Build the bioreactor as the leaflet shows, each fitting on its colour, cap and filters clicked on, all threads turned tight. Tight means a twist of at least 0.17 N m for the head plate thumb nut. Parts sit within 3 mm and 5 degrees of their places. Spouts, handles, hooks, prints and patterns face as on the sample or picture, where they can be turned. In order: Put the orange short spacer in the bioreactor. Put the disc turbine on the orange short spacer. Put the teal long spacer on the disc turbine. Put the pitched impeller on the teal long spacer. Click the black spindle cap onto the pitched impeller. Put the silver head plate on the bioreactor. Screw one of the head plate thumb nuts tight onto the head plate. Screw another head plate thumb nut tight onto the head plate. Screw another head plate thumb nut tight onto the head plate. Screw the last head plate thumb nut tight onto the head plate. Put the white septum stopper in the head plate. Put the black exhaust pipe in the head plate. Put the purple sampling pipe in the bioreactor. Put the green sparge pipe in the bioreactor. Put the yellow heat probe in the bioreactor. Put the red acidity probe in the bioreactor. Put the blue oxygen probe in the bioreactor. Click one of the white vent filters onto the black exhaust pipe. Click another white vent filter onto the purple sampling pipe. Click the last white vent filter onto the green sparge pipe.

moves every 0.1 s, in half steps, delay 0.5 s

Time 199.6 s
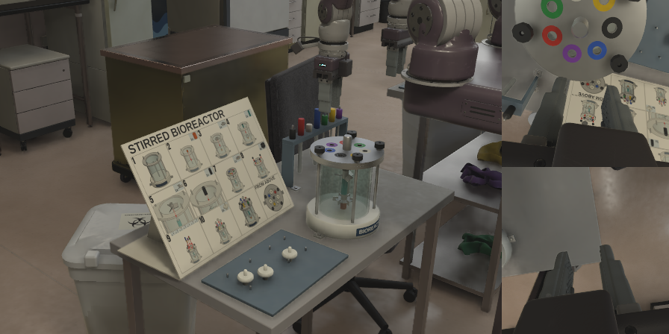C524 R603620688499600499567501575030e620502653 L548621612499600499445499417038e561502581

hold
hold
R484496493500496500496 L491498481500498500491
R466498493500492500500 L482498468500496500500
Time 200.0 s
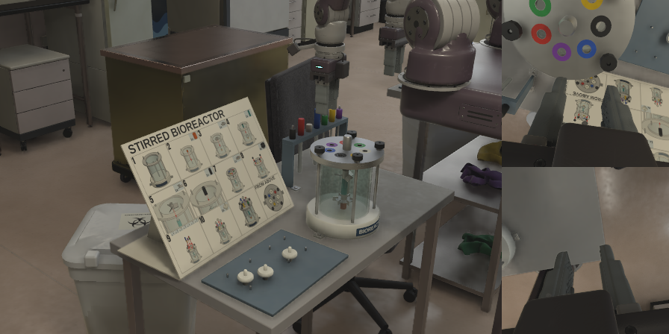C524 R601619684500600500566500575030e619502652 L546621608500600500445500416038e561502580

R439500494500484500500 L465500447500490500500
R414500492500474500500 L453502426500486500500
R395502490502464501500 L443504408500480500500
R387506488502456501500 L440508400499476502500
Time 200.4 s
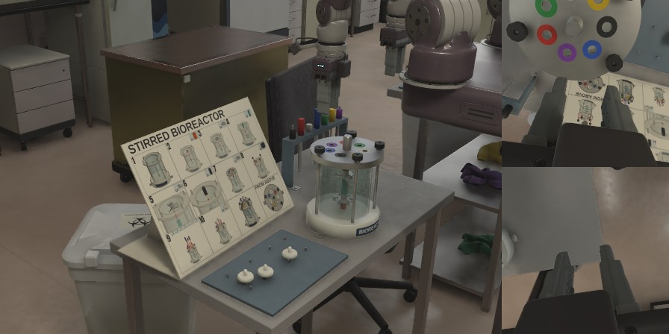C524 R602619686500600500566500575030e620502652 L547621610500600500445500416038e561502581

R387512488500452500500 L438512399499472502500
R390520490500450500500 L439514402499472502500
R394532491501448503500 L441520403497470501500
R399542491501450503500 L442526405497468501500
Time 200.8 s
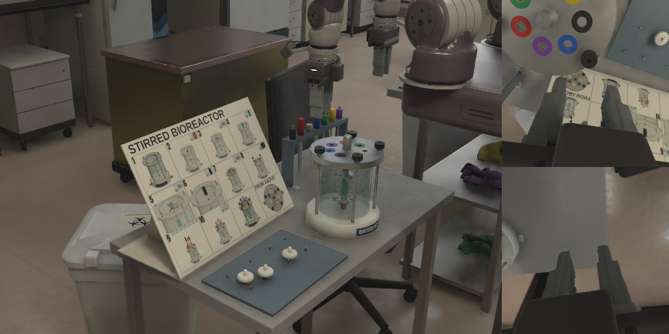C524 R590619685500600500557500582026e613505651 L540621600500600500451500413038e556500575

R409558492499454502500 L442532405499468502500
R422574493499460502500 L444538406499468502500
R447588496501470503500 L447548410497468501500
R470592498501482503500 L449556415497468501500
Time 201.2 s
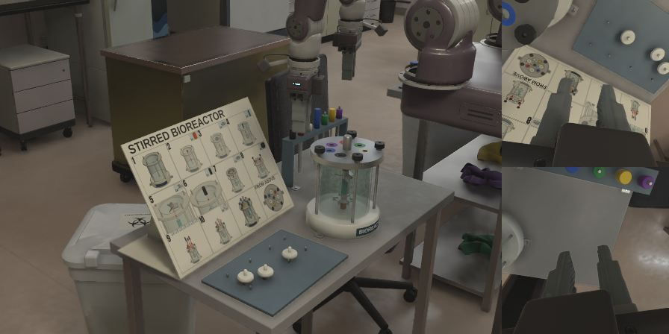C524 R567622683501600500528500596026e600513649 L527624580500600501468501405029e545501565

R489580499501492503500 L452564421499468502500
R499560502 L456572427499470502500
R504534502 L463582437499472502500
R504516500 L470592445499474502500
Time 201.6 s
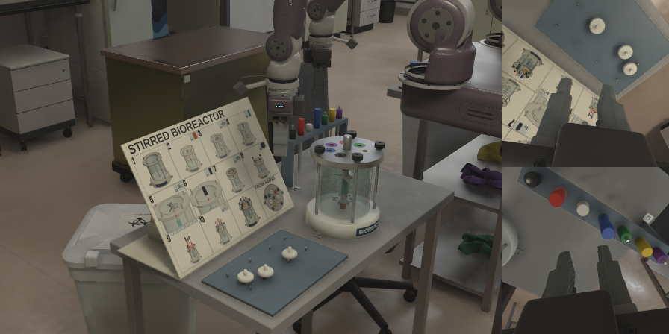C524 R547634682501600500495501600026e588530649 L515630561500600501490501401029e533506553

L476600456499476502500
R503502499 L481602465499480502500
R502500501 L487598476499488502500
L493590486
